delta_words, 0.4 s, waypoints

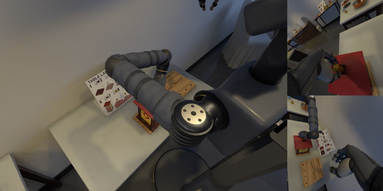R 312 337 798, 0 100 0, -100 0 5, 20, tips 15 30 124, 21 64 126, 4 65 125, -12 65 121, -27 67 109. L 58 706 552, 0 100 0, 33 0 94, 26, tips 16 -26 124, 24 -68 125, 6 -67 125, -10 -43 56, -22 -42 51. Base. Camera 1795, 0 79 61, 100 0 0

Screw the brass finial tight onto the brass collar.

R right 0 close 1t500500500r500500500 L left 1 down 1 away 1 ccw 4 open 7t499503500i500497500m500496500r500500500l501500501
